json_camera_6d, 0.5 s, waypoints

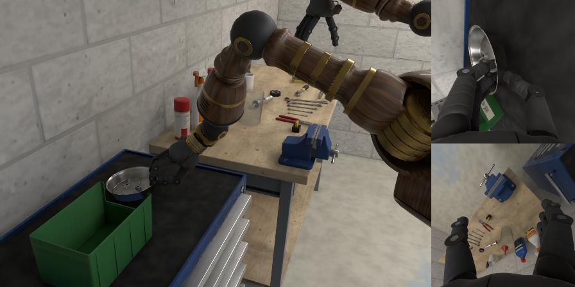R 337 -334 1298, -2 90 43, -92 15 -36, 126, tips 0 -75 145, 23 74 147, 0 74 147, -23 74 147. L -169 107 1141, -72 66 20, 68 61 40, 0, tips 0 8 144, 23 -13 147, 0 -7 148, -23 -13 147. Camera 639, 2 -90 -43
{"right": {"position": [0.337, -0.334, 1.298], "rotation": [0.395, 0.402, -0.826, -0.919, 0.154, -0.364], "gripper": 0.126, "thumb": [0.000, -0.075, 0.145], "index": [0.023, 0.074, 0.147], "middle": [0.000, 0.074, 0.147], "ring": [-0.023, 0.074, 0.147]}, "left": {"position": [-0.169, 0.107, 1.141], "rotation": [-0.145, -0.428, 0.892, 0.680, 0.612, 0.404], "gripper": 0.000, "thumb": [0.000, 0.008, 0.144], "index": [0.023, -0.013, 0.147], "middle": [0.000, -0.007, 0.148], "ring": [-0.023, -0.013, 0.147]}}

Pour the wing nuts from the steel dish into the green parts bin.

{"right": {"position": [0.337, -0.334, 1.298], "rotation": [0.395, 0.403, -0.826, -0.919, 0.153, -0.364], "gripper": 0.126, "thumb": [0.000, -0.075, 0.145], "index": [0.023, 0.074, 0.147], "middle": [0.000, 0.074, 0.147], "ring": [-0.023, 0.074, 0.147]}, "left": {"position": [-0.189, 0.044, 1.092], "rotation": [-0.228, -0.518, 0.824, 0.516, 0.654, 0.554], "gripper": 0.000, "thumb": [0.000, -0.011, 0.133], "index": [0.023, -0.001, 0.141], "middle": [0.000, 0.009, 0.140], "ring": [-0.023, -0.001, 0.141]}}
